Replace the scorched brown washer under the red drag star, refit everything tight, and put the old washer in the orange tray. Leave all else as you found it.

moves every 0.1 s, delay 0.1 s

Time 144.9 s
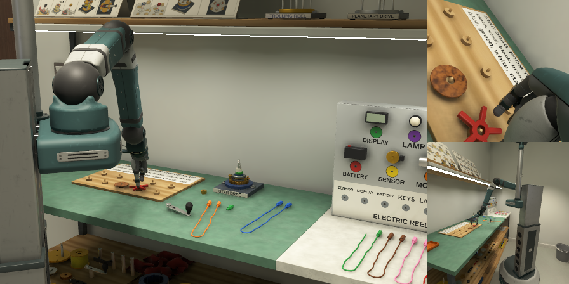C513 R432646720500600502511498599027t515518624i515576625m506544574e428514652

R500511499t500505500i500495500
R500507500
Rt500505500i500495500
Rt500504500i500495500
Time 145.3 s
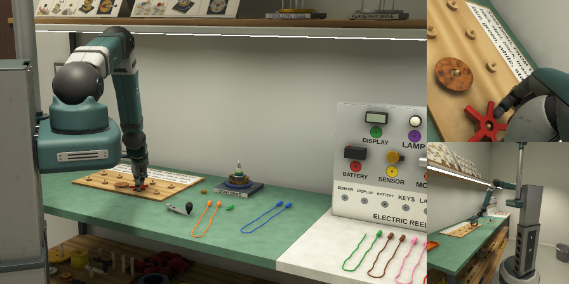C513 R432650720500600502511498599021t515521624i515572625m506544574e428518653

Rt500504500i500495500
Rt500504500i500495500
Rt500504500i500495500
Rt500505500i500495500
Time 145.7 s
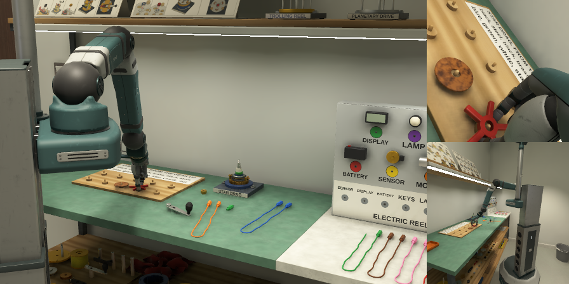C513 R432650720500600502511498599015t515526625i515567626m506544574e428518653

Rt500505500i500494500
Rt500502500i500494500
Rt500503499i500495499
Rt501508498i501492497m500500497
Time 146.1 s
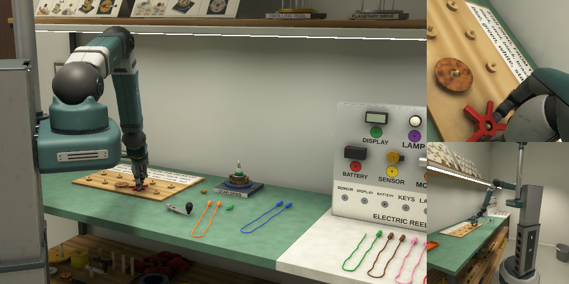C513 R432650720500600502511498599011t515528625i515563626m506544574e428518653

Rt501513496i502489496
Rt501513496m500500497
R500498500t501514496i502488496m500500497
R500493500m500500497
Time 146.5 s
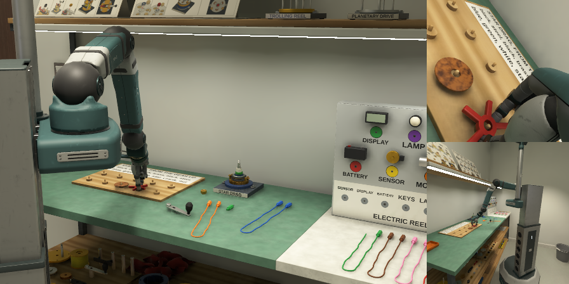C513 R432650720500600502511498599009t515529624i516562625m506544571e428518653

R501487500i502487496m500500497
R504482499500501500500t501514496m500500497
R510478500500502500500m500500497
R525479502499505500500m500500497
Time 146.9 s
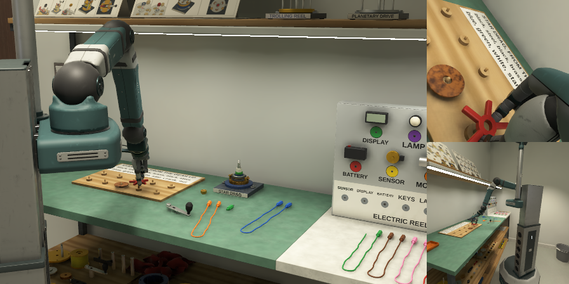C513 R433644720500600502512498599009t515529624i516562625m506544568e429514651

R541481503499508500500m500500497
R552482504500509500500
R557484503500510500500m500501498
R559485504500510500500
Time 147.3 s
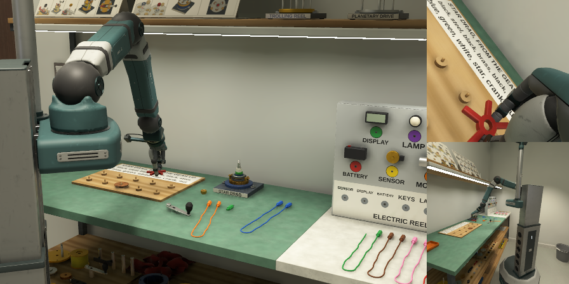C513 R452636721500600502524498597009t515529624i516562625m506544564e436508648

R559486504500510500500
R560486503500509500500
R560486503500509499500
R560485503500509500500
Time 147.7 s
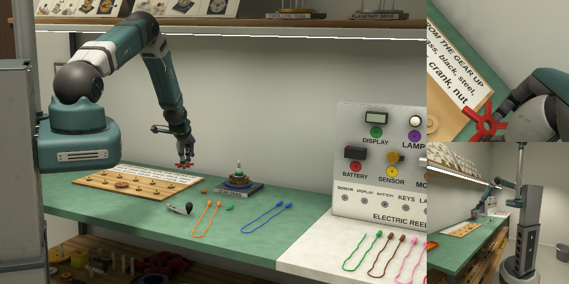C513 R477629723500600501538498592009t515529624i516562625m506545563e448508645

R560485504500509500500
R560487504500508499500
R559490503500508499500
R555494503501507499500
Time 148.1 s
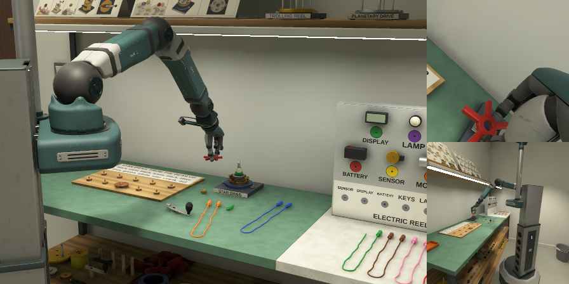C513 R503624725500600501550499587009t515529624i516562625m506545563e458511641

R549498502501506499500
R536500501500504500500
R524501501500503500500
R513500500
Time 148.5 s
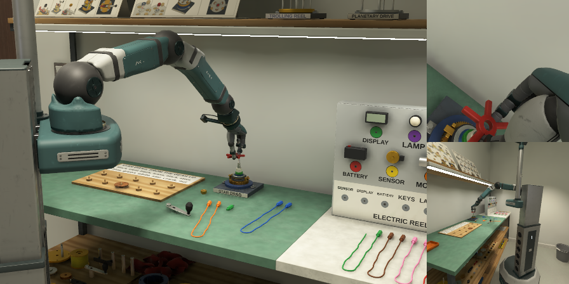C513 R521623727501600501557499582009t515529624i516562625m506545563e466521640

hold
hold
hold
R500503500
R501506500
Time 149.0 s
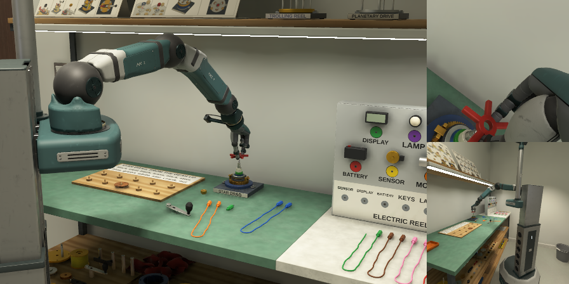C513 R523623727501600501557498582009t515529624i516562625m506545563e467523639

R501508499t503514497m500500499
R500509500
R500511500
R499511499
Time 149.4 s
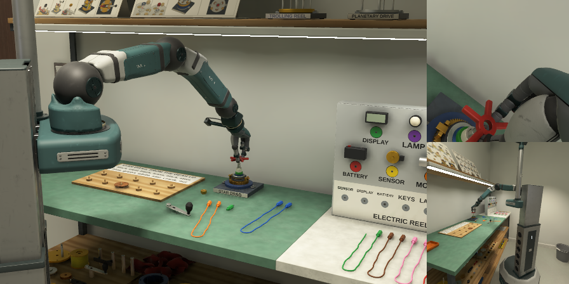C513 R523626727501600501557498582009t516529624i516562625m506545563e467526640

R500508499
R499505500
R500503500
R500502500
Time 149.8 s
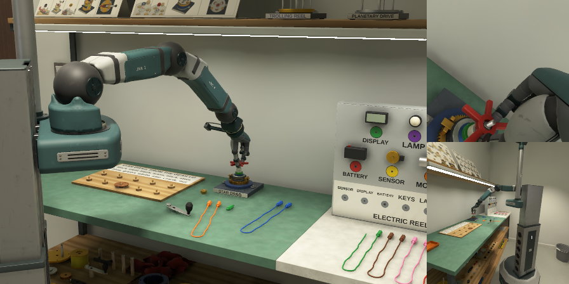C513 R523630727501600501557498582009t516529625i516562625m506545562e467529640

R500502500t500514496
hold
R500501500
R500502500
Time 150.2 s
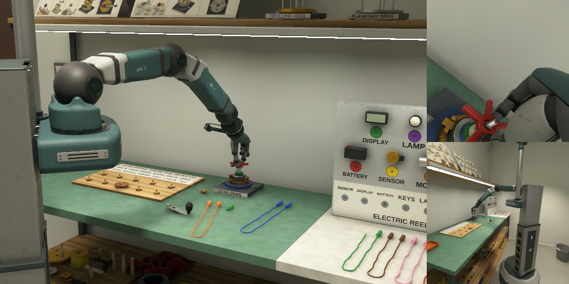C513 R523631727501600501557498582009t516529625i516562625m506545562e467530640

hold
R500502500t502510497i502490497
Rt501503499i501496499
Rt501499500i500501500
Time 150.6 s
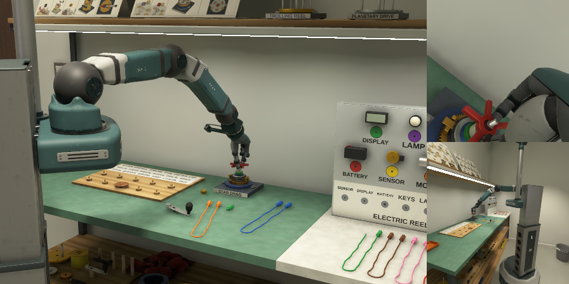C513 R523632727501600501557498582009t514529624i516562626m506545562e468530640

Rt500497500i499503500
Rt500495500i499505500
Rt501484499i500517499m500499505
Rt501479500i500520500m500499504
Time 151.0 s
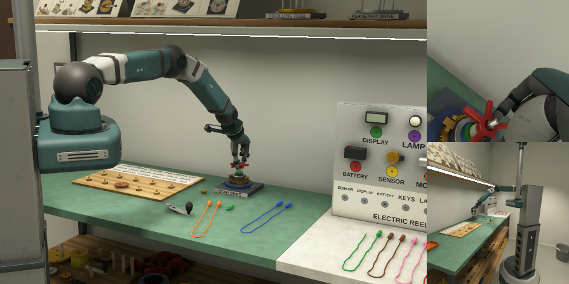C513 R523632727501600501557498582016t514525624i515567626m506545563e467530640

Rt501485500m500500506
Rt500493500i500507500m500500506
Rt500499500m500500506
Rm500499505
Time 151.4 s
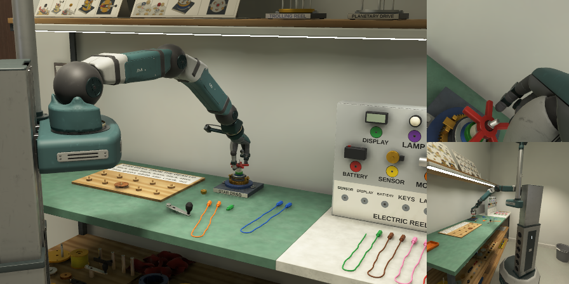C513 R523632727501600501557498582042t515508624i515585626m506544570e467530640

hold
R500500499
R498500495
R497500492
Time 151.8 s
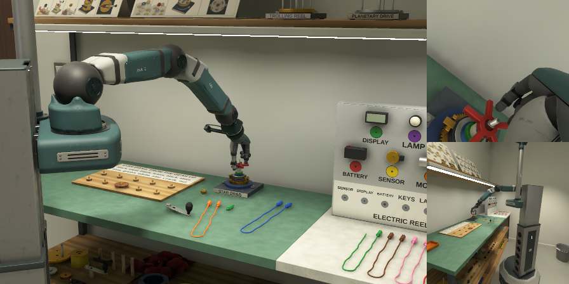C513 R523632726501600501557498582041t515508624i515585625m506543574e467530640

R498500494
hold
hold
hold
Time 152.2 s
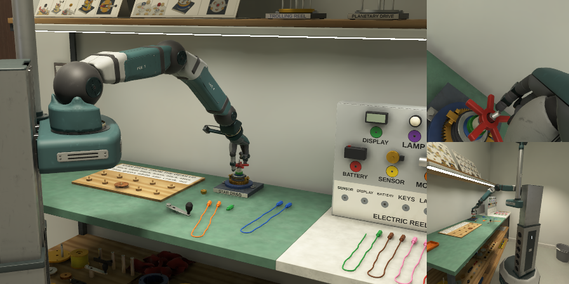C513 R523632725501600501557498582041t515508624i515585625m506543574e467528640

R503500488500502500500
R503500475500503500500
R494499471
R483499474
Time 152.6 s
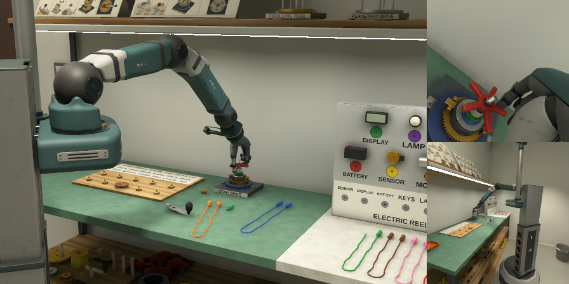C513 R523632718501600502559498580042t515508624i516587625m506543574e468524638

R473500487500498500500
R469500501500496500500i500497500
R476500516499495500500i500496500
R486501527499496500500
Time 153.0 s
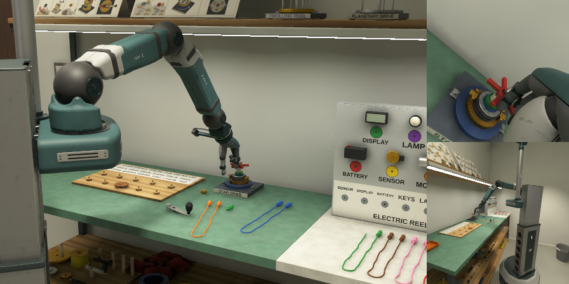C513 R512632714501600502556497583042t515508624i515586625m506543574e465515638

R501501531
R514500528
R525500516500502500500i501502500
R530500502500504500500i501503500
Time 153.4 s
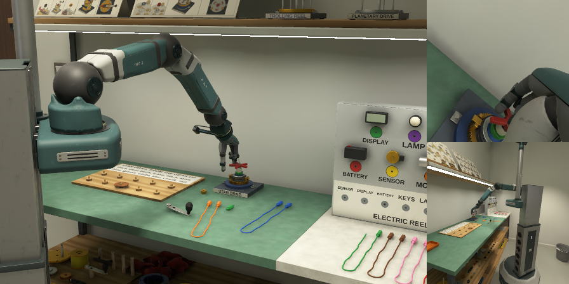C513 R514632726501600501554499584039t515508624i515582625m506543574e464523641

R526500486501504500500i500504500
R517500474501504499500i499504500
R501500469500503500500i499503500
R487500470i499501500
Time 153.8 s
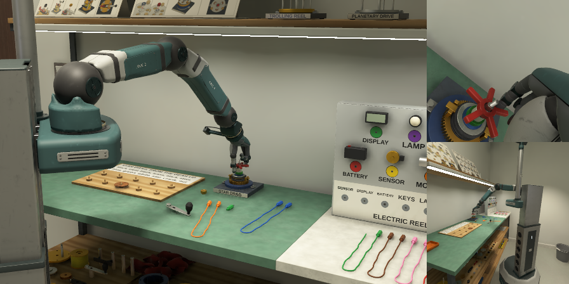C513 R523632719501600502559498581042t515508624i516587625m506543574e468525639

R476500481500499500500
R470500495500496500500i500497500
R474500512499495500500i500496500
R482500524500495500500i501496500
